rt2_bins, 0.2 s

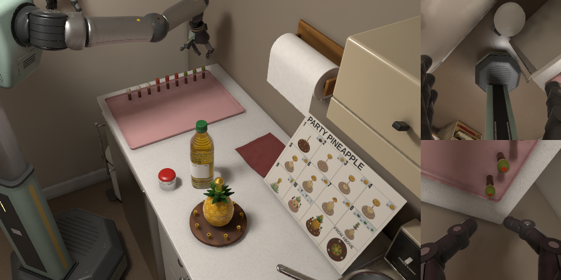R 715 -466 138, 26 -5 -96, 21 98 1, 30, tips 0 -25 145, 23 102 129, 0 23 147, -23 101 131. L 569 124 309, 0 0 -100, 0 -100 0, 126, tips 0 76 145, 23 -74 147, 0 -74 147, -23 -74 147. Base. Camera -794 -1083 1113, 68 26 -68, 36 -93 0

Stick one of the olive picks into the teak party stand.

0 128 127 115 128 128 139 194 128 128 128 128 128 128 128 128 128 128 128 128 128 128 128 128 128 128 0 128 128 128 128 128 128 128 128 128 128 128 128 128 128 128
